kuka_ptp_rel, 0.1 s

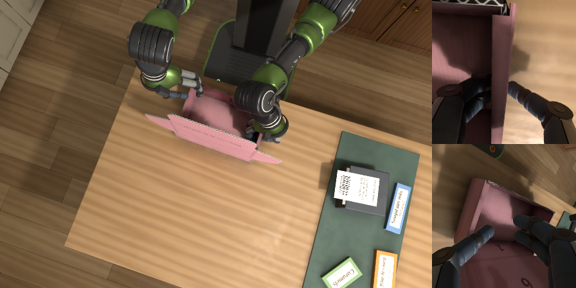R joints -8 13 107 -7 -112 -111, 509 -100 145, -16 50 -85, -42 75 51, 25, tips 0 -22 146, 12 20 147, -12 21 147. L joints -20 12 89 -36 -103 -78, 541 116 31, 11 -10 -99, 5 99 -9, 4, tips 0 11 143, 12 -10 144, -12 -10 144. Torso joints 731. Base. Camera 767 58 933, -18 -6 -98, -31 95 0

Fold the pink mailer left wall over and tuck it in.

R: PTP_REL {A1 0.92, A2 -0.95, A3 -0.13, A4 2.23, A5 0.41, A6 6.44}
R: GRIP(14.8)
R: SET_thumb({thumb_x 0.0, thumb_y 2.1, thumb_z -1.5})
R: SET_middle({middle_x 0.0, middle_y -0.1, middle_z -0.9})
L: GRIP(0.6)
